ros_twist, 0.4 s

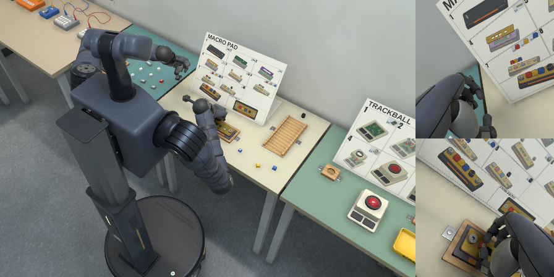R 451 -61 23, 0 0 -100, 100 -5 0, 3, tips 18 33 107, 18 58 108, 6 45 62, -10 42 56, -22 42 51. L 537 189 113, 0 0 -100, -99 -15 0, 17, tips 17 -24 106, 17 -70 108, 6 -43 74, -10 -40 66, -21 -39 59. Base. Camera -413 -671 1236, 50 37 -78, 59 -80 -1

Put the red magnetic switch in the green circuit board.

right_twist: {linear: {x: 0.001, y: -0.007, z: -0.004}, angular: {x: 0.00, y: 0.00, z: 0.00}}
right_gripper: {position: 0.000}
right_thumb: {thumb_x: 0.000, thumb_y: 0.000, thumb_z: 0.000}
right_index: {index_x: 0.000, index_y: 0.000, index_z: 0.000}
right_middle: {middle_x: 0.000, middle_y: 0.000, middle_z: 0.000}
right_ring: {ring_x: 0.000, ring_y: 0.000, ring_z: 0.000}
right_little: {little_x: 0.000, little_y: 0.000, little_z: 0.000}
left_twist: {linear: {x: 0.000, y: 0.000, z: 0.000}, angular: {x: 0.00, y: 0.00, z: 0.00}}
left_gripper: {position: 0.017}
left_thumb: {thumb_x: 0.000, thumb_y: 0.000, thumb_z: 0.000}
left_index: {index_x: 0.000, index_y: 0.000, index_z: 0.000}
left_middle: {middle_x: 0.000, middle_y: 0.000, middle_z: 0.000}
left_ring: {ring_x: 0.000, ring_y: 0.000, ring_z: 0.000}
left_little: {little_x: 0.000, little_y: 0.000, little_z: 0.000}
cmd_vel: {linear: {x: 0.000, y: 0.000}, angular: {z: 0.000}}
